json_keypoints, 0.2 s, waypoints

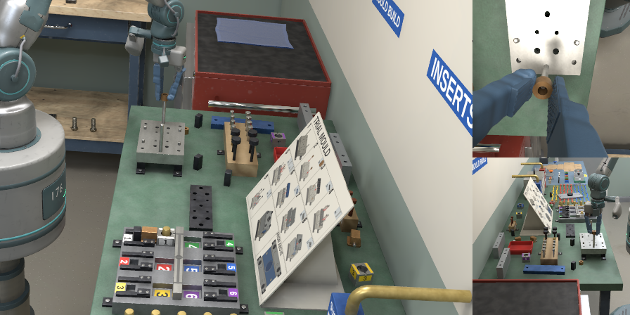R 323 378 147, 1 0 -100, -100 5 -1, 20. Base. Camera 741 -1396 967, -9 87 -48, 98 16 11
{"arm": {"points": [322.6, 378.1, 266.8, 343.1, 377.4, 146.9, 303.5, 379.3, 146.7]}, "base": [0.0, 0.0, 0.000]}

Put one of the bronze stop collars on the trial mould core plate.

{"arm": {"points": [323.1, 378.3, 243.0, 333.9, 377.9, 123.0, 313.4, 378.9, 122.9]}, "base": [0.1, 0.2, 0.000]}
